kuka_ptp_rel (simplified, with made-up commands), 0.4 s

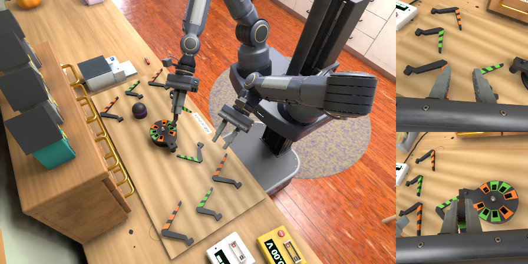R joints 1 26 18 115 39 1 129, 534 -22 152, 57 52 -64, 42 -85 -32, 9. L joints 13 41 50 135 63 -82 132, 462 150 112, 78 25 -58, 33 -94 5, 34. Torso joints 514. Base. Camera 769 497 821, -31 -49 -82, -85 53 0

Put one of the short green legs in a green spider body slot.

R: PTP_REL {A1 -14.62, A2 2.19, A3 -11.63, A4 9.85, A5 -5.94, A6 -26.43, A7 -2.74}
R: GRIP(0.3)
L: PTP_REL {A1 -3.09, A2 7.31, A3 -5.44, A4 -1.83, A5 0.69, A6 -8.63, A7 7.48}
